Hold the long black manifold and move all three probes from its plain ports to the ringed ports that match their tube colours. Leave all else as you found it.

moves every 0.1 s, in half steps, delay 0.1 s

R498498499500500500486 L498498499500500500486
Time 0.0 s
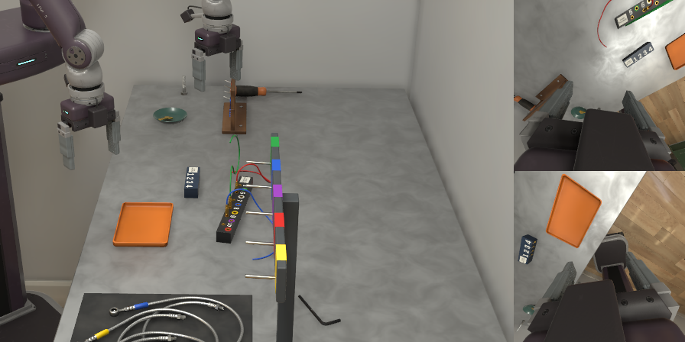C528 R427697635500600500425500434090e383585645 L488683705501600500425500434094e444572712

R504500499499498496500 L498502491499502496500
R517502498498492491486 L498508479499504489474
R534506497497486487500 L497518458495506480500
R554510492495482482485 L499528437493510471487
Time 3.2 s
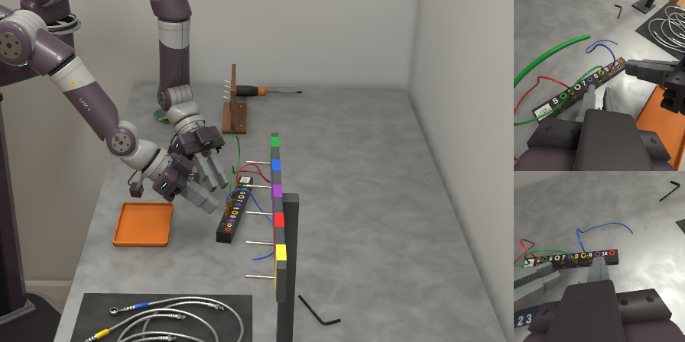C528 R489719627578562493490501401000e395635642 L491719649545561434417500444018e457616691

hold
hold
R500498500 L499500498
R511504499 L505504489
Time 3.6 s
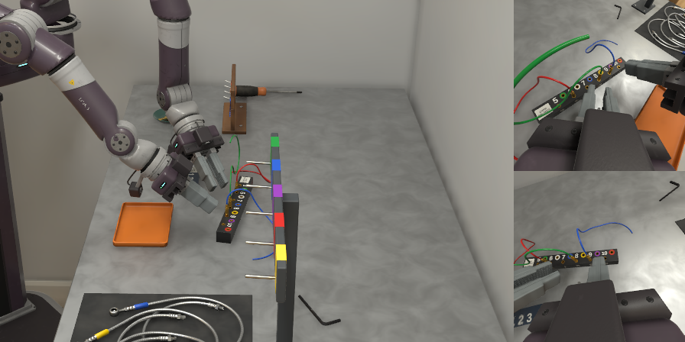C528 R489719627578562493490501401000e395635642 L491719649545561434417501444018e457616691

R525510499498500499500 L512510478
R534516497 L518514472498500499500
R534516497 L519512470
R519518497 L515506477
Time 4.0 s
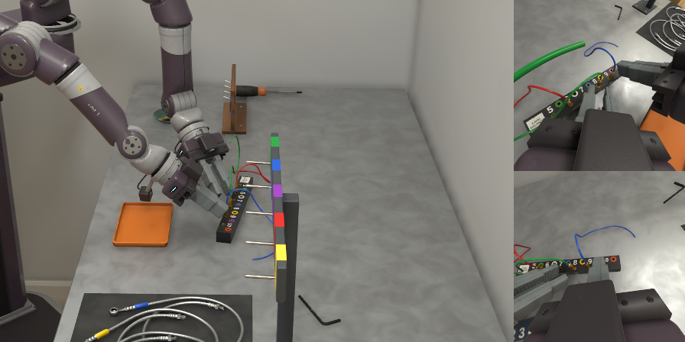C528 R496722627578562492490500400000e397643642 L495722643545560434417500444018e457620688

R504518499 L510500486
R496516499 L502498494501500498500
R494518500
hold
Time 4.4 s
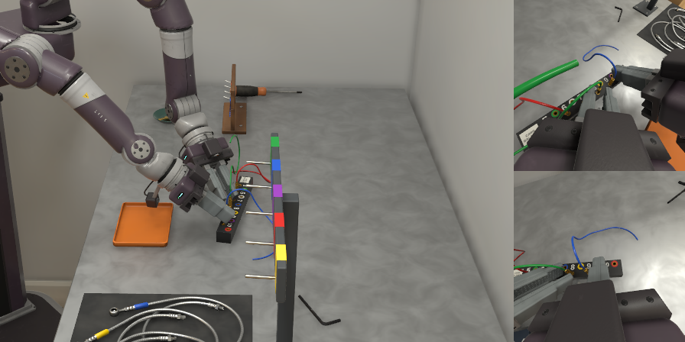C528 R498724626579560492490500400000e397648642 L496722642545560434417501444018e456620687

hold
L501500498
hold
hold
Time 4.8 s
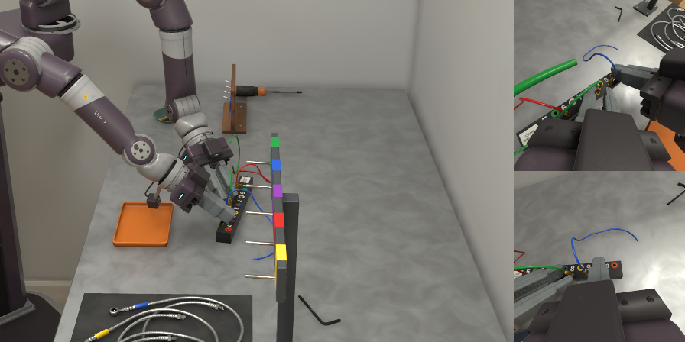C528 R498724626580560492490500400000e397649642 L496722641545560434417501444018e457621687

R487520503
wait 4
L500500500
hold
hold
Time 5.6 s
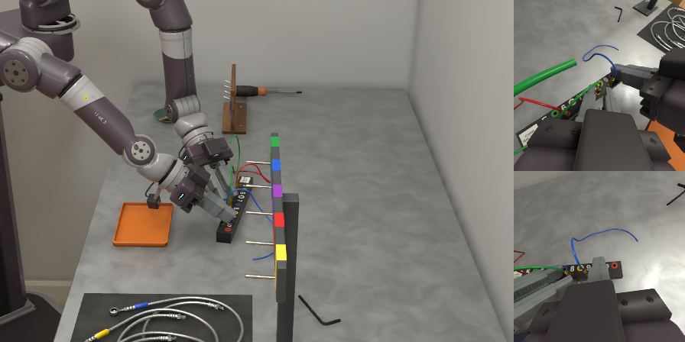C528 R498724626580560492490500400000e397649642 L496723641545560434417501444018e457621687

hold
L502498494500498500500
L505500491
L505500491
L503500497
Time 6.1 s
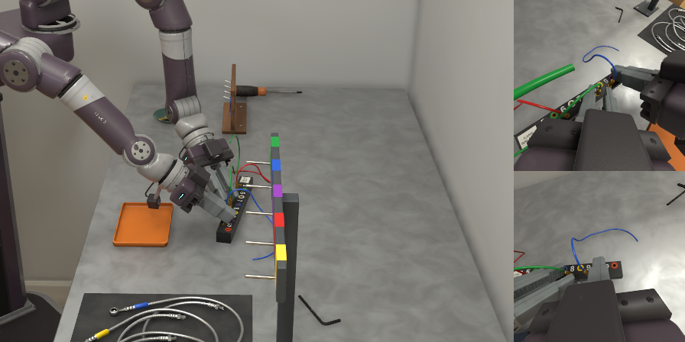C528 R498724626580560492490500400000e397649642 L497723640546560434418501443018e456621686

hold
hold
L498498499500500500482
hold
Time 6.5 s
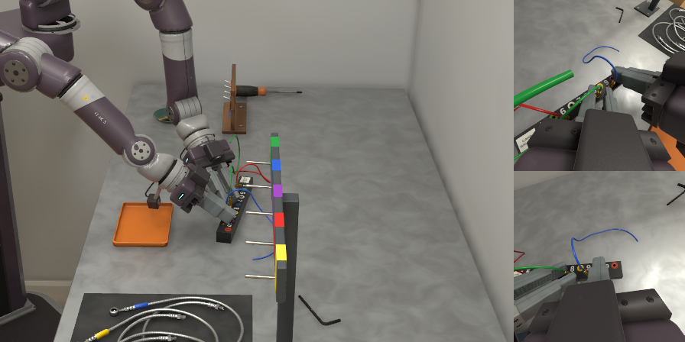C528 R498724626580560492490500400000e397649642 L497723640546560434418501443014e456621686

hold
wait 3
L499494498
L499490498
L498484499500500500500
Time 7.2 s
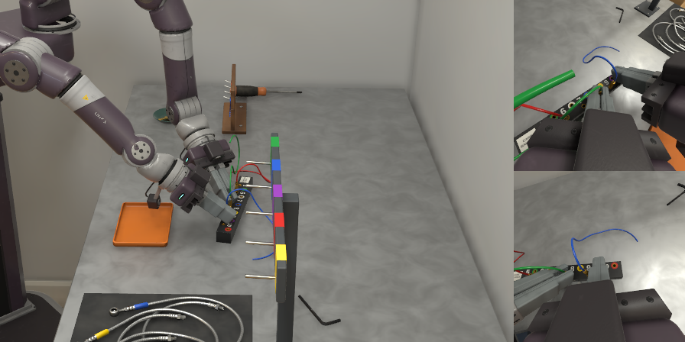C528 R498724626580560492490500400000e397649642 L497723640546560435418501443006e456621686

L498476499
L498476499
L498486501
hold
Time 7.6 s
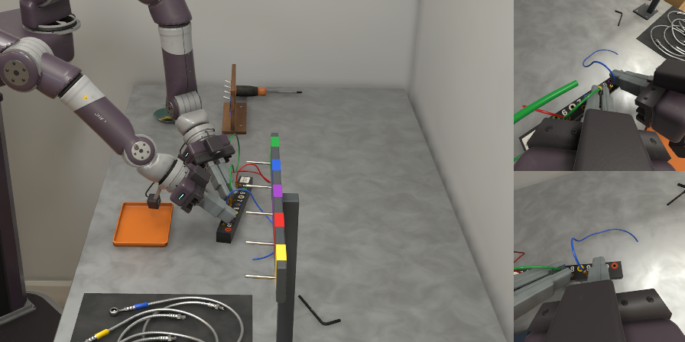C528 R498724626580560492490500401000e397649642 L497719640546560435418501443007e456617686

hold
hold
hold
L499500498500500500509
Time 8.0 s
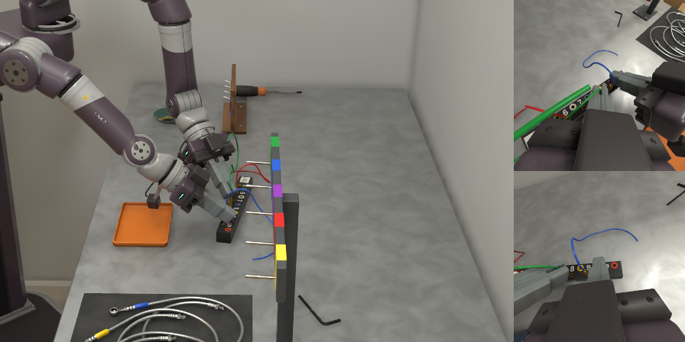C528 R498724626580560492490500400000e397649642 L497719640546560434418501443003e456617686

hold
hold
hold
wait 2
L500502500
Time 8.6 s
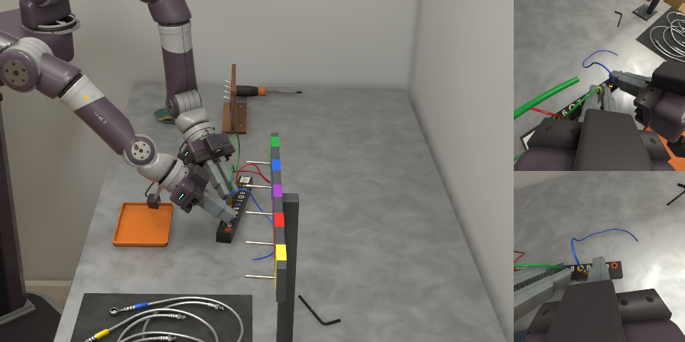C528 R498724626580560492490500400000e397649642 L497719640546560434418501443012e456617686

L501508498
L501512496
L501514496
L501510498
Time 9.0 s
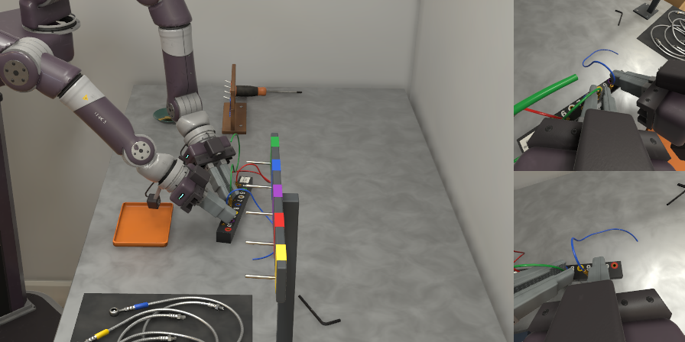C528 R498724626580560492490500400000e397649642 L497721639546560434418501443012e456620686

L500504500
hold
L498500501500500500488
hold
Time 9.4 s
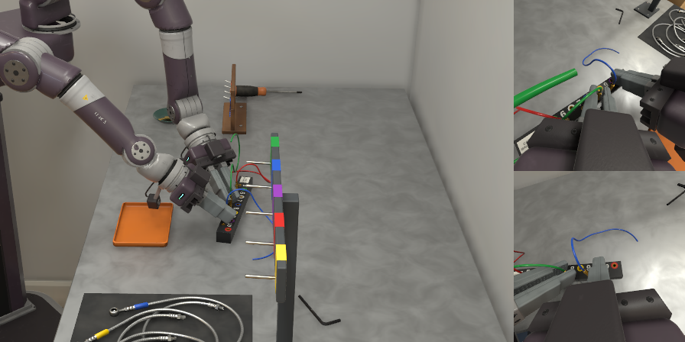C528 R498724626580560492490500400000e397649642 L498722639546560434418501443006e456621686

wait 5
L498494499
L498490499
L498484499
L498478499
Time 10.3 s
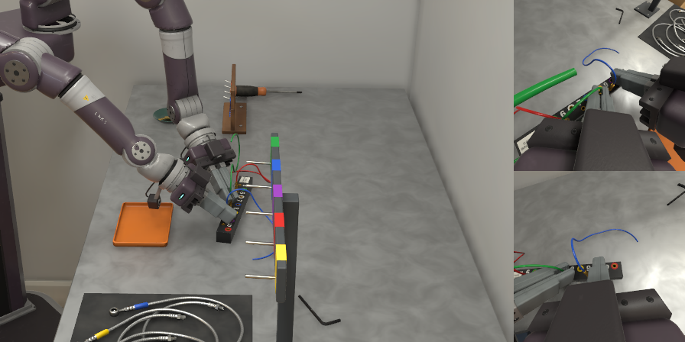C528 R498724626580560492490500400000e397649642 L498722639546560435418501443006e456619686

L498478499
L500488500
L502492499
hold
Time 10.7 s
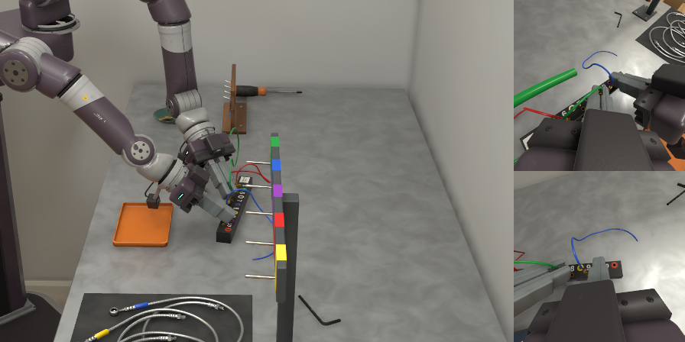C528 R498724626580560492490500401000e397649642 L498718639546560434418501443006e456617686

L498498499
hold
hold
hold
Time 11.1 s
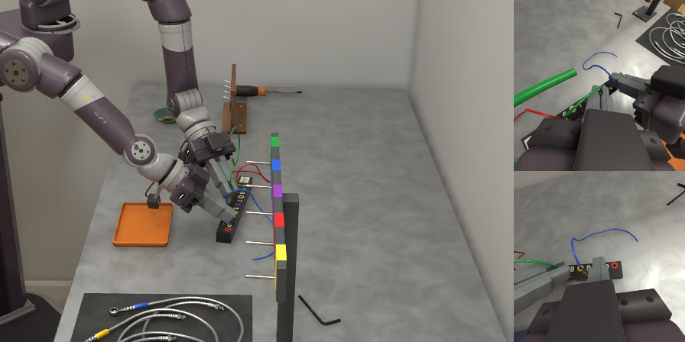C528 R498724626580560492490500400000e397649642 L498718639546560434418501443006e456617686

L493498509
L484496520
L473492536
L466490549
L474492563
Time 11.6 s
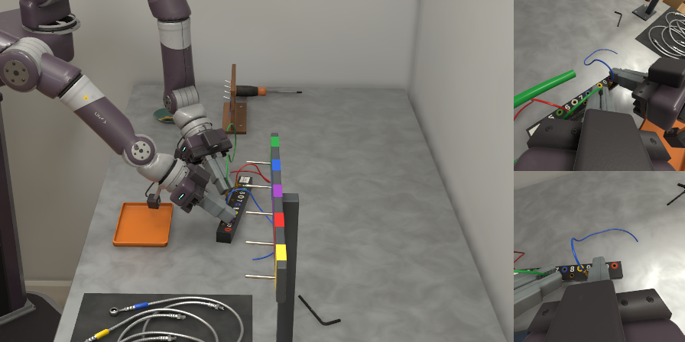C528 R498724626580560492490500400000e397649642 L493717647546560435418501443006e456614690

L488498573
L508502585498500499500
L521506589
L529506568
